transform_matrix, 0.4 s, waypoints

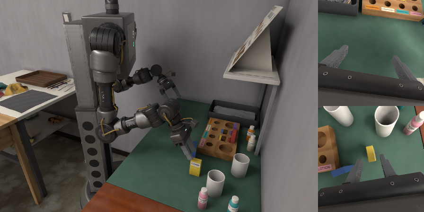R 418 -405 108, 46 -18 -87, -38 -93 0, 44. L 374 87 123, 55 -35 -75, -53 -85 0, 110. Base. Camera 287 -1082 668, -1 89 -45, 100 1 1
right matrix: 0.803 -0.377 0.462 0.418 -0.329 -0.926 -0.184 -0.405 0.497 -0.004 -0.868 0.108; gripper: 0.044
left matrix: 0.640 -0.532 0.554 0.374 -0.399 -0.847 -0.351 0.087 0.656 0.003 -0.755 0.123; gripper: 0.110
base: 0.000 0.000 0.000

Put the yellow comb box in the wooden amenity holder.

right matrix: 0.803 -0.378 0.462 0.430 -0.331 -0.926 -0.184 -0.409 0.497 -0.005 -0.868 0.083; gripper: 0.037
